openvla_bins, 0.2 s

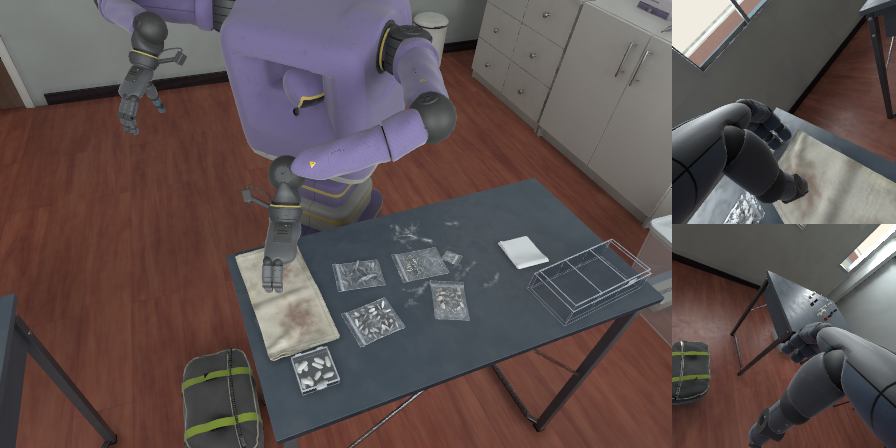R -455 -255 1096, -2 71 70, -45 62 -64, 83, tips 17 -11 104, 26 92 107, 7 92 107. L -120 101 906, -5 75 66, 1 -66 75, 46, tips 17 -10 106, 26 -71 106, 7 -71 106. Camera 1585, 2 -72 -70

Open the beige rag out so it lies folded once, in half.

128 128 128 128 128 128 255 128 128 128 128 128 128 128 128 128 129 99 135 132 134 130 158 128 128 128 128 128 128 128 128 128
